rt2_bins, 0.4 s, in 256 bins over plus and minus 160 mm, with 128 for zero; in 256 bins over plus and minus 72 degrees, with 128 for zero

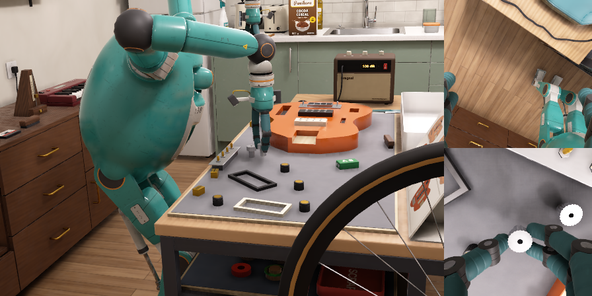R 377 -420 921, 1 0 -100, -24 97 0, 16, tips 0 -17 146, 12 17 147, -12 15 146. L 289 452 1055, 0 0 -100, 34 -94 0, 126, tips 0 75 145, 12 -74 147, -12 -74 147. Base. Camera 468 -1771 1324, -14 95 -29, 99 13 -4

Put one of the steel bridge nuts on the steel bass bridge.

0 157 199 155 128 128 158 254 128 130 127 128 126 127 128 126 127 128 128 128 128 128 128 0 128 128 128 128 128 128 128 128 128 128 128 128
